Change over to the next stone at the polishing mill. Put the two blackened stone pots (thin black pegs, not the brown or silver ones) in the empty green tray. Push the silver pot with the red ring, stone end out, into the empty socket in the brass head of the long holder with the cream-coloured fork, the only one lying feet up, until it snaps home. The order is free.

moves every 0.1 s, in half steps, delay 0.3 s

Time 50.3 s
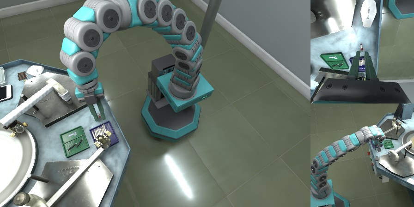C558 R452649322504596473599499513014e492578383

R496498508507596495500
R497500510508598493500
R497500510506598493500
R497498510505598496500
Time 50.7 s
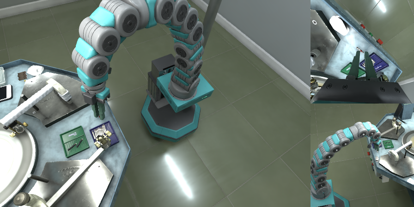C558 R452648324489598482583499444014e503574378

R497498510503598497500
R497498510502598499500
R496498508500596500500
R499500509498596501500
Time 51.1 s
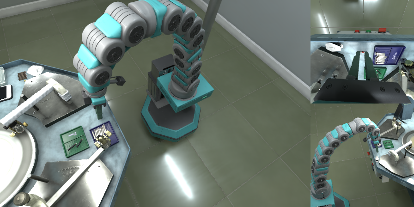C558 R451649326485599497523500403014e507574368

R498502511500598500500
R495500510500598500500
R496500508500594500500
R498500507498584501500
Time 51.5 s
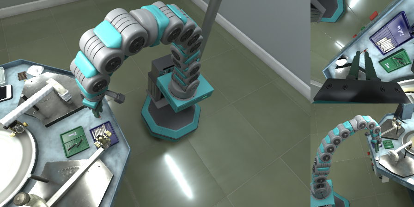C558 R450649328486599508452500412014e506577361

R500500506500554500500
R501500504500524500500
R501498502500508500500
hold
